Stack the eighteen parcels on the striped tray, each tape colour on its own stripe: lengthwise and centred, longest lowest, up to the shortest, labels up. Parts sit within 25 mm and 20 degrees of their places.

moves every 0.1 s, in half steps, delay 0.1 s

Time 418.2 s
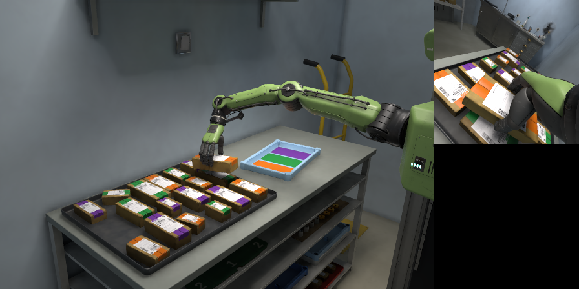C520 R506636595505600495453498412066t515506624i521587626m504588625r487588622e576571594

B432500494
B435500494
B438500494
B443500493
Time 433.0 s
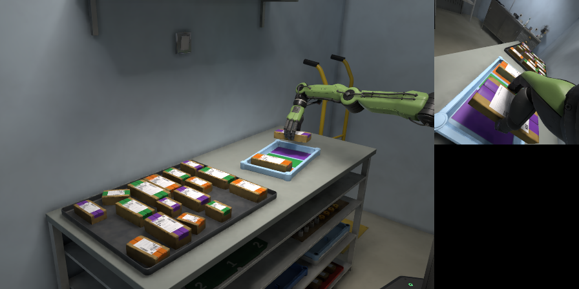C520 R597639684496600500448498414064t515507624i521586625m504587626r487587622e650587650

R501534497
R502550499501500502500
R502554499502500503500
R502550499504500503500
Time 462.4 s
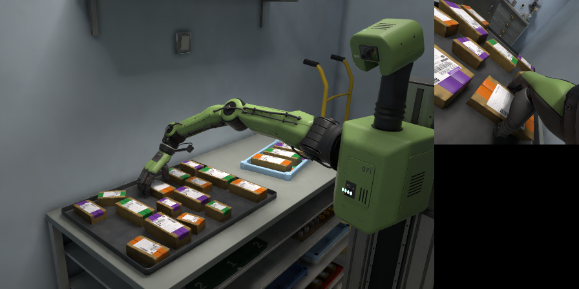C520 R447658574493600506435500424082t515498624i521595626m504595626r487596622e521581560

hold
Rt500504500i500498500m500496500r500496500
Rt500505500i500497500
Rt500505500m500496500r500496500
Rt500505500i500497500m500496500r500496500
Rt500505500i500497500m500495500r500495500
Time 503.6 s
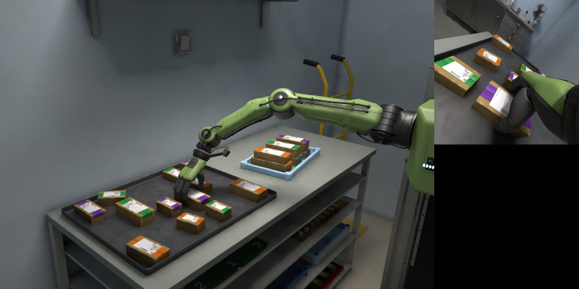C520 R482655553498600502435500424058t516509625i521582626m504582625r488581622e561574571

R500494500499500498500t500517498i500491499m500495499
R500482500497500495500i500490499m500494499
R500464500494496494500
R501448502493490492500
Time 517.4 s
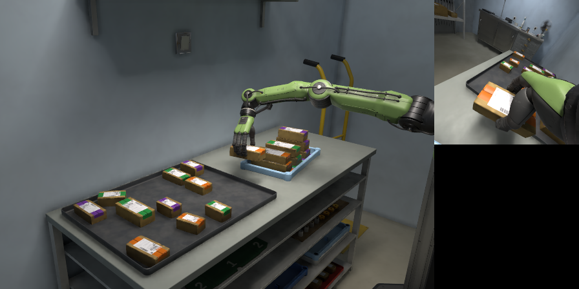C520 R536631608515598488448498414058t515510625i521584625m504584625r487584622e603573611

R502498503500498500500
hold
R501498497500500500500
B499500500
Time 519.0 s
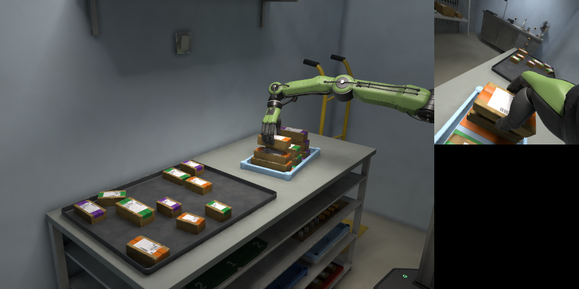C520 R567630640515598488447498415058t515511625i521584626m504584625r487584622e634573641

hold
hold
hold
hold
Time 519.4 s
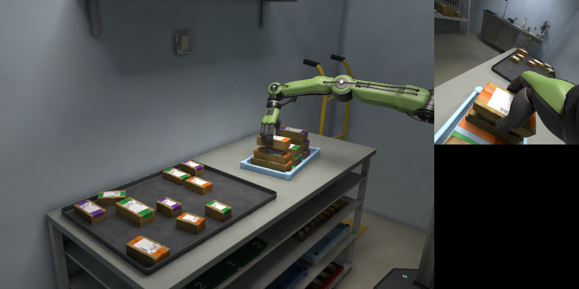C520 R566630640515598488447498415058t515511625i521584626m504584625r487584622e633573640

R498514497
R499526494501500502500
R500530496501500502500
R501526497501502502500
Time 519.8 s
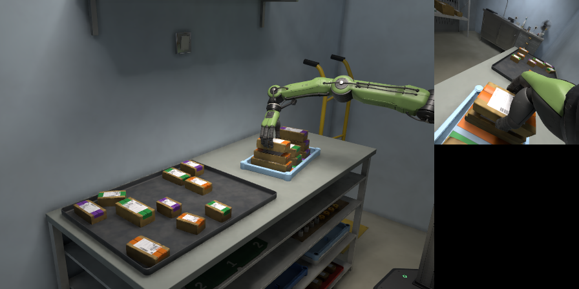C520 R566633639515598489447498415058t515511625i521584626m504584625r487584622e634574640

R502520499
R502512499501500502500
R500506500
hold
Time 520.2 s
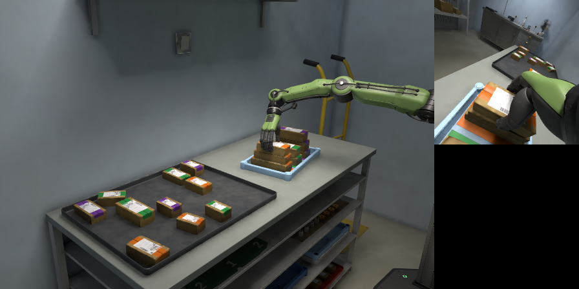C520 R566638638513599490447498415058t515511625i521584626m504584625r487584622e634574641

hold
R501504502t500508499i500495500m500498500r500499500
R501502502t499500500i499500500m500499500r500500501
R501500502t500498500i500502500m500502500r500502500
R501496502t500497500i500503500m500503500r500503500
R501482502499500498500t500497500i500504500m500504500r500504499
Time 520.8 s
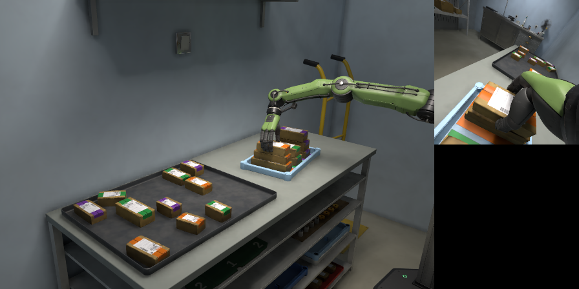C520 R566638639514599490447498415062t515508625i521586626m504586625r487585622e634575641

R501466502498500497500t500492500i500507500m500507500r500508500
R498444508m500506500
R497432520500504500500
R497444548504512503500r500501499
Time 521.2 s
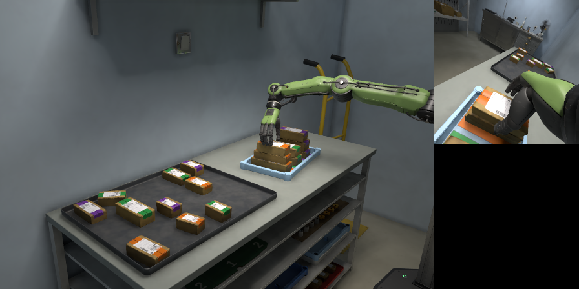C520 R566631640515598489447498415075t515502625i521592626m504592625r487593622e633573640

R499464572508518507500
R502482577509518509500
R501490564509516509500
R501494543507512505500
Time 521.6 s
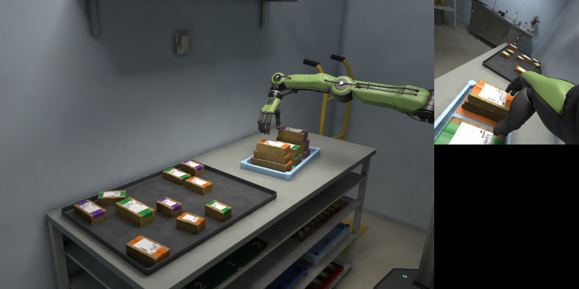C520 R565622654509599492437500422078t515500625i521593626m504593625r487593621e634574641

R502496529506508503500
R503498517
hold
R500500500
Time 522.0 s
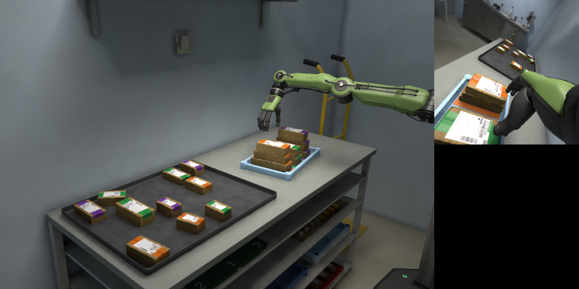C520 R565621660506600495433501425078t515500625i521593626m504593625r487594621e635576642

hold
R500500500
hold
R500500500
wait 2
R499500498 B502500499
B506500500
B512500500
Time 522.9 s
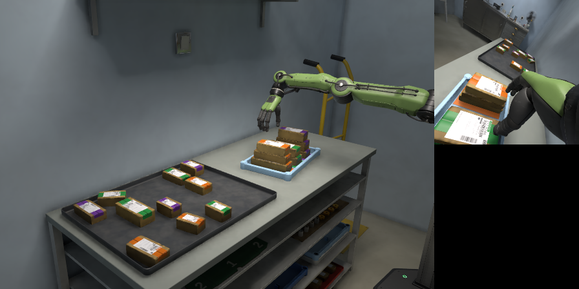C520 R565622660506600496433501426078t515500625i521593626m504593625r487594621e635576642

R498500497500500500500 B519500501
B526500501
B532500502
B538500502
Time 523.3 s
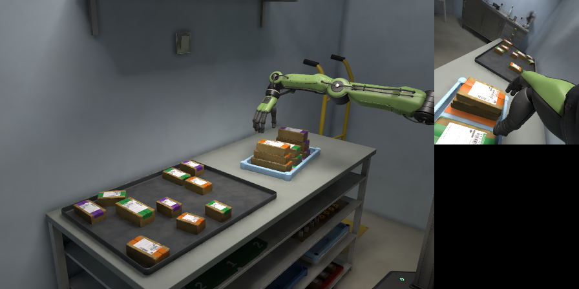C520 R559622653506600495433501425078t515500625i521593626m504593625r487594621e629576637

B544500502
B550500502
B554500503
B558500503
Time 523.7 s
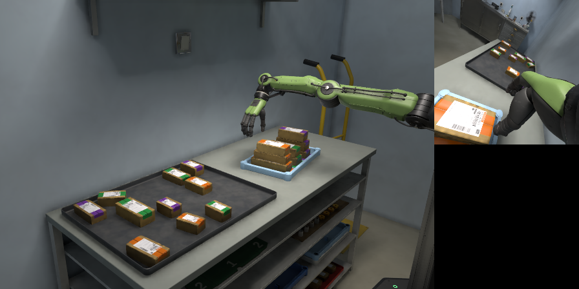C520 R546622641506600495434501425078t515500625i521593626m504593625r487594621e615576624

B563500503
B566500502
B569500503
B571500503
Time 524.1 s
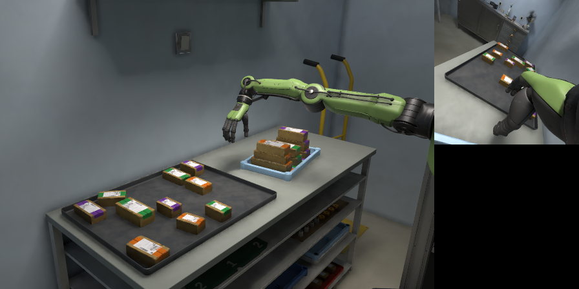C520 R524622619506600496434501425078t515500625i521593626m504593625r487594621e596576605

B573500503
B574500503
B575500503
B575501503
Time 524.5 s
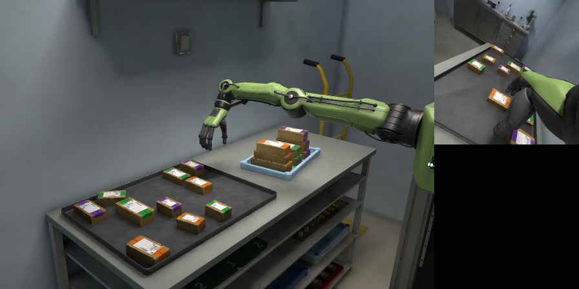C520 R500622596506600496435501424078t515500625i521593626m504593625r487594621e573576583

B574501503
B573500502
B570500501
B567500502
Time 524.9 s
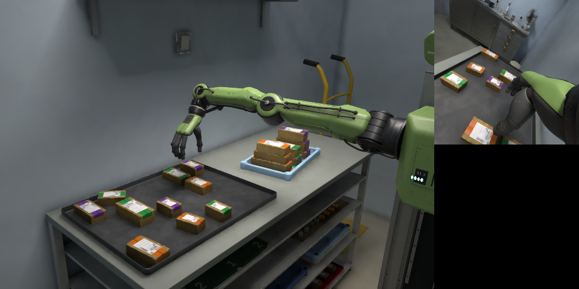C520 R477622572506600496435501424078t515500625i521593626m504593625r487594621e550576560

B565500503
B562500502
B558500503
B553500502
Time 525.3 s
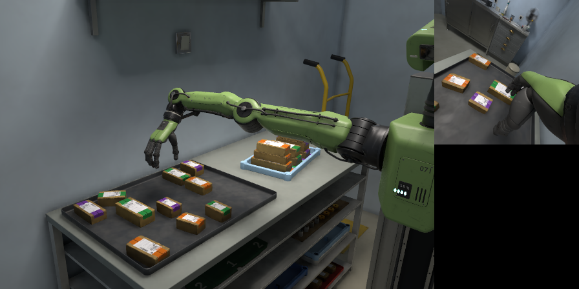C520 R457622552506600496436501423078t515500625i521593626m504593625r487594621e530576539

B547500502
B542500502
B536500502
B531500501
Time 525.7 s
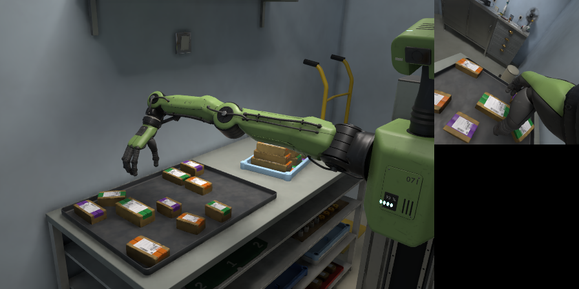C520 R443622537506600496436501423078t515500625i521593626m504593625r487594621e515576524

B524500501
B518500501
B511500500
hold
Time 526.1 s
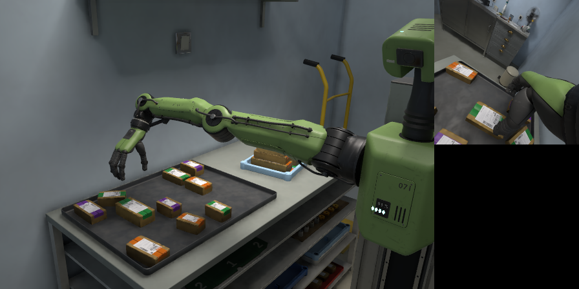C520 R436622530507600496437501423078t515500625i521593626m504593625r487594621e507576516

hold
hold
R500524500 B500500500
R499552498
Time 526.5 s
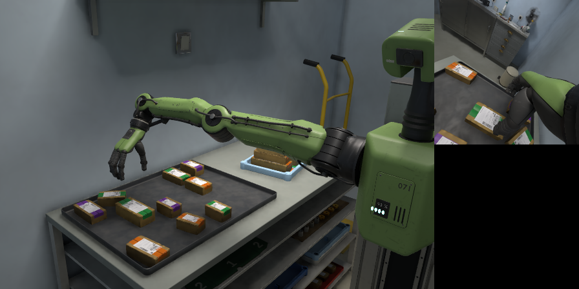C520 R436622530506600496437501423078t515500625i521593626m504593625r487594621e506576515

R500572500
R502580499501500502500
R503578498502500503500
R502570499503502505500
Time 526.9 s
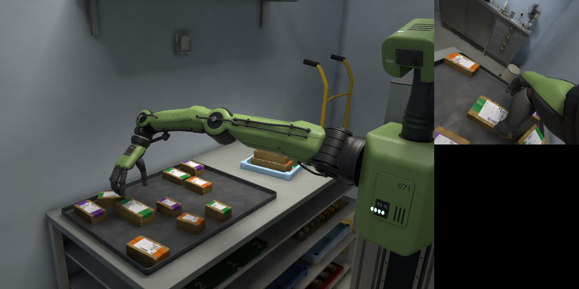C520 R436635529506600496437501423078t515500625i521593626m504593625r487594621e508579518

R502560499503502505500
R503552498503500505500
R503544496503500505500
R501534497503502505500
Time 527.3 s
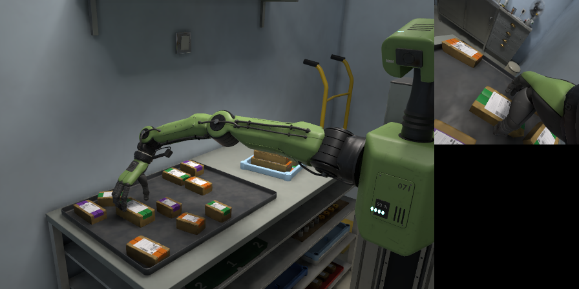C520 R437650529502600498436500423078t515500625i521593626m504593625r487594621e510581521

R502524499
R502518499
R502508499501500502500
R500502500
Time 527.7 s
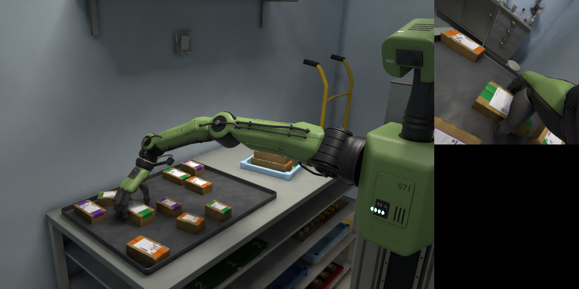C520 R437655529500600500435500424078t515500625i521593626m504593625r487594621e511583522

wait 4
R499498498
hold
hold
hold
Rt500504500i500496500m500495500r500494500
hold
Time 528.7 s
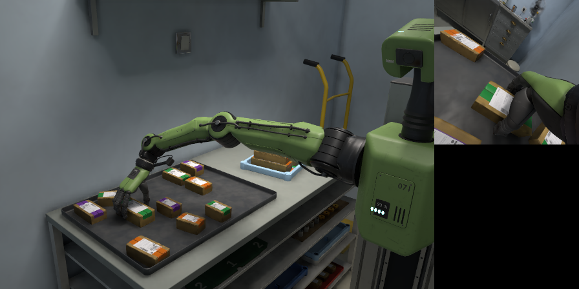C520 R436655529500600500435500424078t515500625i521593626m504593625r487594621e511583522

Ri500496500m500495500r500494500
Rt500503500i500496500m500495500r500495500
Rt500503500i500496500m500495500r500494500
Rt500503500i500496500m500495500r500495500
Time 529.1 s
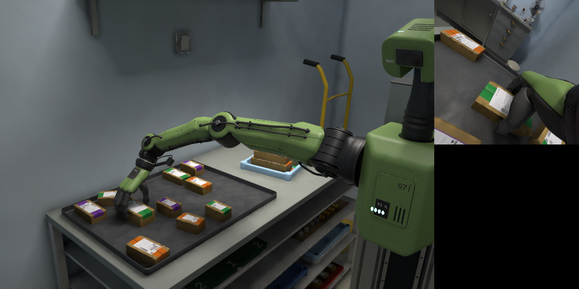C520 R436655529500600500435500424069t515504625i521588626m504587625r487586621e511583522

Rt500504500i500496500m500495500r500495500
Ri500496500m500495500r500495500
Rt500499500i500496500m500495500r501500500
Ri500495500m500501500r500501500
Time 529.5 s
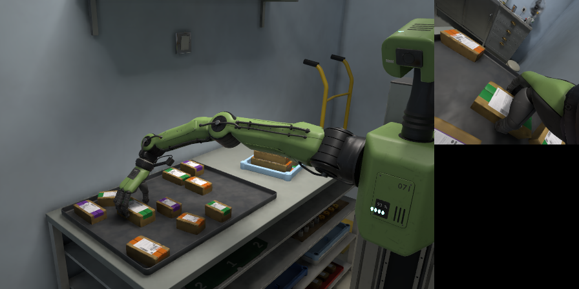C520 R436655529500600500435500424061t515507625i521583626m504582625r487581621e511583522

hold
Ri501500500m500499500
Rt500507500i500498500m500496500r500499500
Rt501514500i500494499m500494499
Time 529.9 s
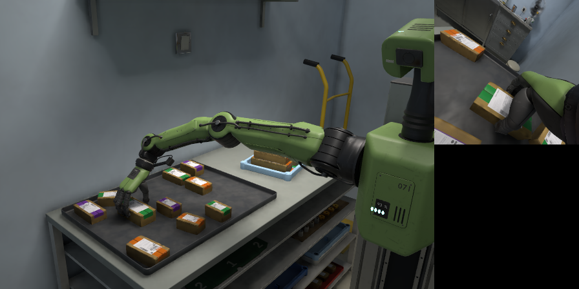C520 R436655529500600500435500424062t515504625i521580626m504582625r487582621e511583522

Rt501517499i500491499m500495499r500498500
Rr500498500
R500490500499500498500t500516499i500490499m501493499r500498500
R500472500498498497500r500498500
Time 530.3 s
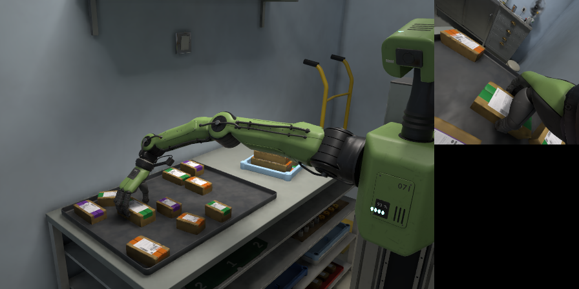C520 R437655529500600500435500424058t516508625i521580625m504580625r487580621e511583522

R489456497495502498500t500516499
R472446495493510504500r500498500
R454450491492520511500
R441466489492526518500
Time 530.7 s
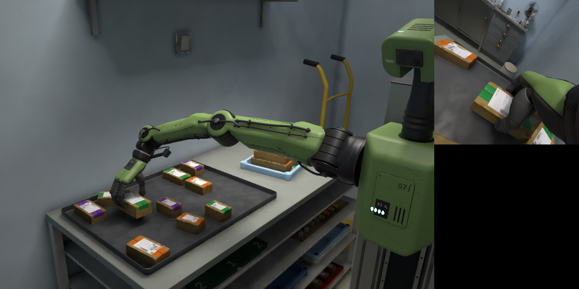C520 R432646528499600496432496427057t516507625i521580625m504580625r487580622e510581521

R436478488492530523500
R436486488493530524500
R436488488494530526500
R440488487494530526500
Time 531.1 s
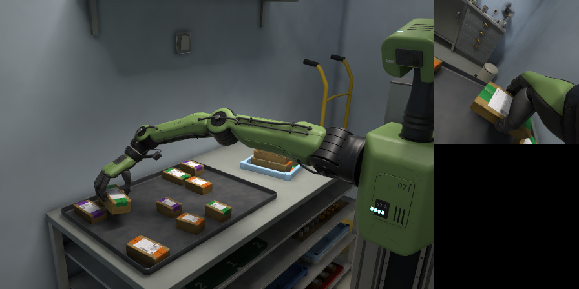C520 R418642525482598493420481443057t516507625i521580625m504579625r487580622e510580521

R445488487493530524500
R449488487495532524500
R453488485495532524500
R457488485495532524500
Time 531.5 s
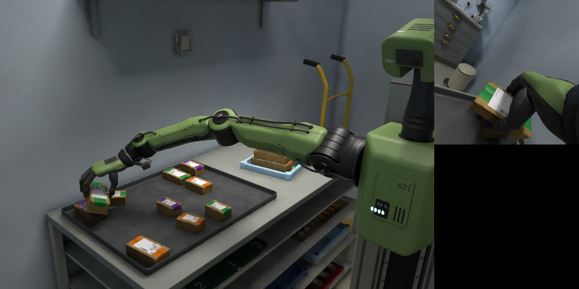C520 R406639523463593495414464464057t516507625i521579625m504579625r487580622e511581522

R464488485495532524500
R471488484495532524500
R478488485495532524500
R485488485496534521500
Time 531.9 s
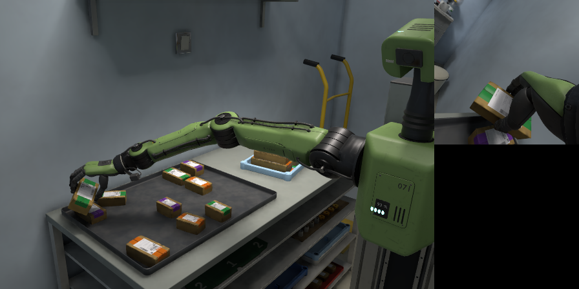C520 R398636520448585502415448486057t516507625i521579625m504579625r487580622e512583523

R491488489496534518500
R495486491495536516500
R499488494493536513500
R503486496493538508500
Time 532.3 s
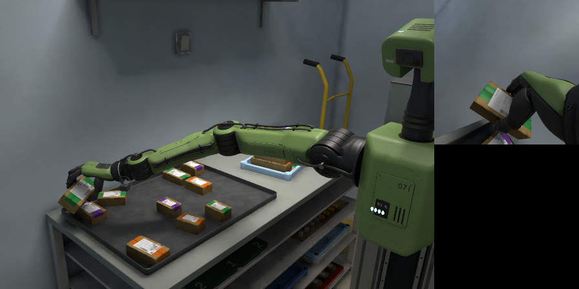C520 R396634518439578514422438509057t516507625i521579625m504579625r487580622e514590524

R502486499493538504500
R503484501491538500500
R507482505489538497500
R510480510490538494500
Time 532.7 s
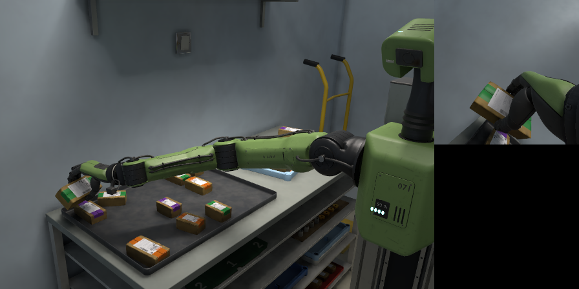C520 R396632518442578525429437531057t516507625i521579625m504579625r487580622e513602520

R513482516488536491500
R515482519487534489500
R517482523486534487500
R522482527484534488500
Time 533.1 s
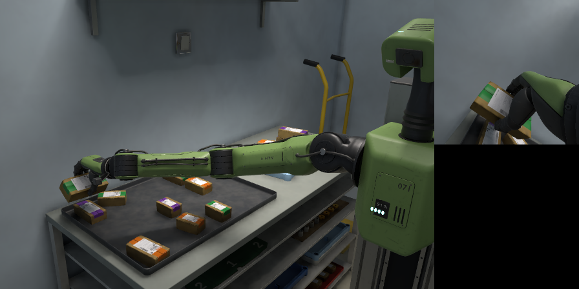C520 R400628522457585531437447557057t516507625i521579625m504579625r487580622e509606512

R523484529483532486500
R526484534482530485500
R528482537481532486500
R532482542480532488500
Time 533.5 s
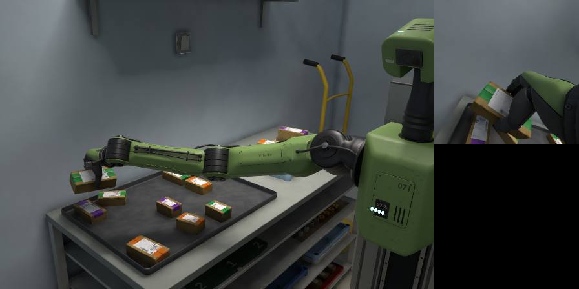C520 R405625528473592528448462577057t516507625i521579625m504579625r487580622e505604506

R535482547479530487500
R539484549479530487500
R542484550480528488500
R543484552480526488500i499491499m500494499r501498500
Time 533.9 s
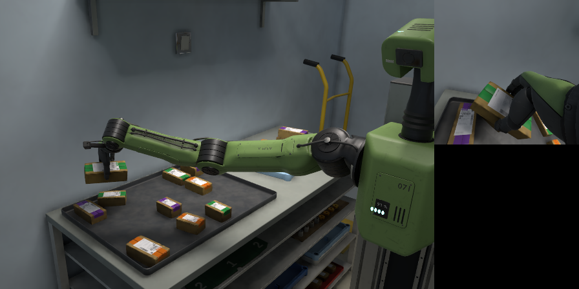C520 R413622538487598517465480591057t516507625i521579625m504579625r487580622e502597504

R542486547481522490500
R537488541484520493500
R528492530488514495500
R522494522491510496500
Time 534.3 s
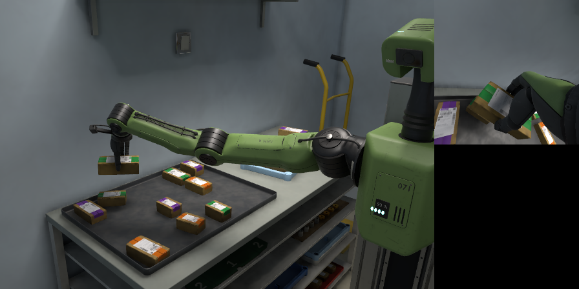C520 R422620547495600505479494598057t516507625i521579625m504579625r488579622e501590505

R515494515495506498500
hold
hold
hold
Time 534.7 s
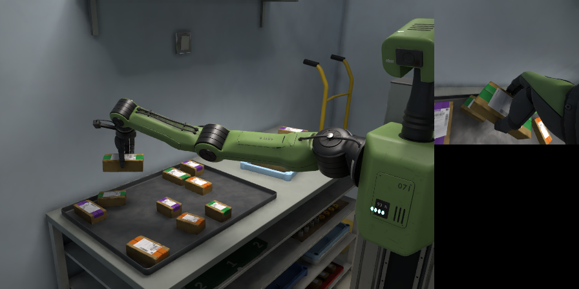C520 R424619549496600501483498598057t516507625i521579625m504579625r488579622e501588506

B500500496
R502498499500500500500 B500500486
B500500470
R502498503 B500500454
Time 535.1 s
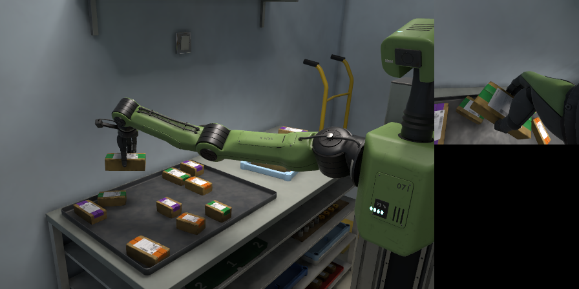C520 R427619554497600502485498599057t516507625i521579625m504579625r488579622e502588508

R503498505 B500500442
R505498504 B500500433
B500500429
R503498501 B500500428
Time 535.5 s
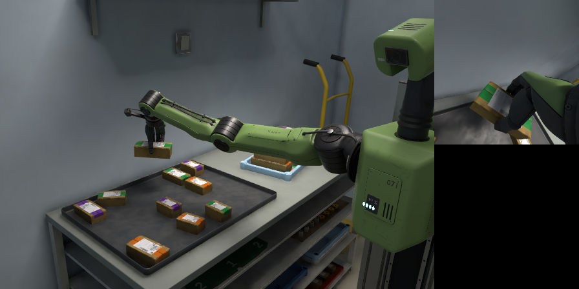C520 R448619587497600502503498600057t516507625i521579625m504579625r488579622e513588526

B500500431
B500500437
B500500448
R498498497 B500500461
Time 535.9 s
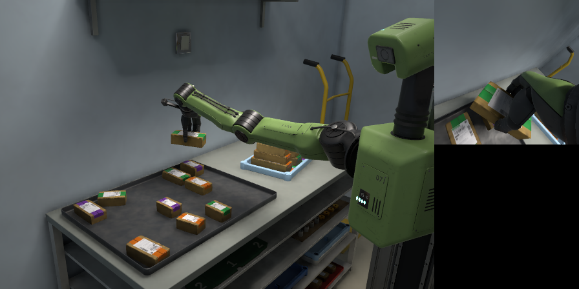C520 R478619618497600502522498597057t516507625i521579625m504579625r488579622e530587546

R497500495 B500500476
R497500495 B499500489
R497498495 B490500491
B476501481
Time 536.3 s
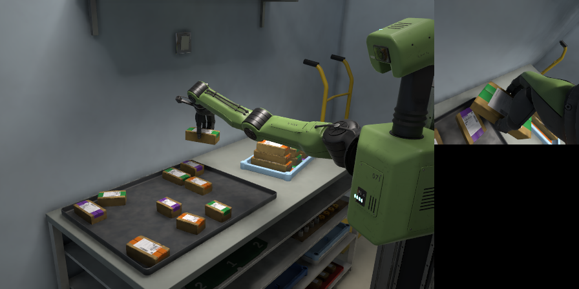C520 R489619626498600503528498596057t516507625i521579625m504579625r488579622e539588553

R508496502 B460501467
B449502457
R509496504 B442503452
B441503449
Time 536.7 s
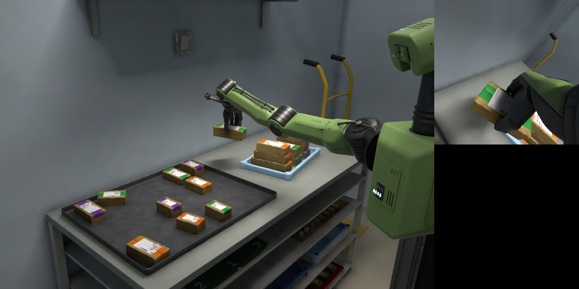C520 R518619641498600503536498593057t516507625i521579625m504579625r488579622e561588564

R501498497 B444503454
B451502460
B463501470
B477501481
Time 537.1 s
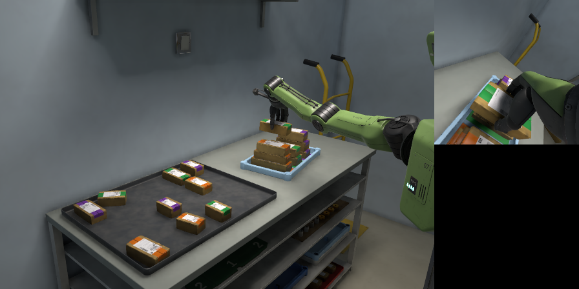C520 R574619661498600503550498587057t516507625i521579625m504579625r488579622e601588577

R491500496
R490500494
R493500495
hold
